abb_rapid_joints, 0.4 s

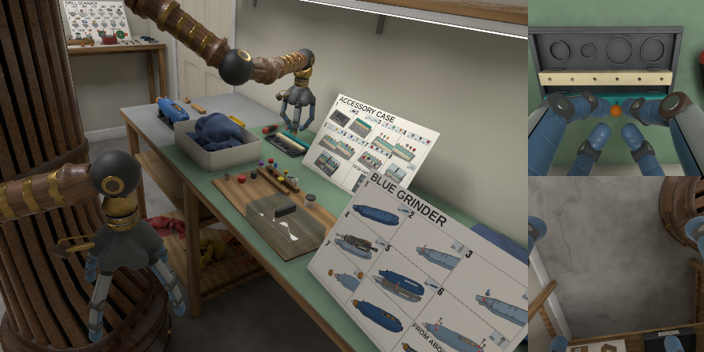R joints 86 37 -104 118 37 -104 -58, 503 -302 57, 0 0 -100, 0 100 0, 195, tips 0 -110 179, 109 0 179, 0 109 179, -109 0 179. L joints 4 56 81 76 -55 -89 -69, 577 708 77, 0 0 -100, -99 -15 0, 25, tips 0 22 179, 22 0 179, 0 -23 179, -23 0 178. Torso joints 455. Base. Camera 903 -734 663, -26 83 -50, 94 34 7
T_ROB_R: MoveAbsJ [85.7,36.8,-103.6,118.0,37.0,-104.5,-58.1], vmax, fine, tool0;
T_ROB_R: g_MoveTo 195.4;
T_ROB_R: Set_thumb [0.0,-109.6,178.9];
T_ROB_R: Set_index [109.4,0.0,179.0];
T_ROB_R: Set_middle [0.0,109.4,179.0];
T_ROB_R: Set_ring [-109.4,0.0,179.0];
T_ROB_L: MoveAbsJ [4.4,56.4,81.3,75.7,-55.3,-88.9,-69.1], vmax, fine, tool0;
T_ROB_L: g_MoveTo 25.3;
T_ROB_L: Set_thumb [0.0,22.4,178.9];
T_ROB_L: Set_index [22.4,-0.1,178.6];
T_ROB_L: Set_middle [0.2,-22.5,178.7];
T_ROB_L: Set_ring [-22.7,0.0,178.5];
Set_torso [455.4];
Set_base [0.0,0.0,0.0];

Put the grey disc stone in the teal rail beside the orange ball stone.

T_ROB_L: MoveAbsJ [-4.9,57.6,82.0,85.7,-56.9,-94.2,-68.6], vmax, fine, tool0;
T_ROB_L: g_MoveTo 27.1;
T_ROB_L: Set_thumb [0.0,23.4,178.9];
T_ROB_L: Set_index [24.1,-0.1,178.5];
T_ROB_L: Set_middle [0.2,-23.1,178.9];
T_ROB_L: Set_ring [-22.9,0.0,178.5];
Set_base [0.0,-0.1,0.0];
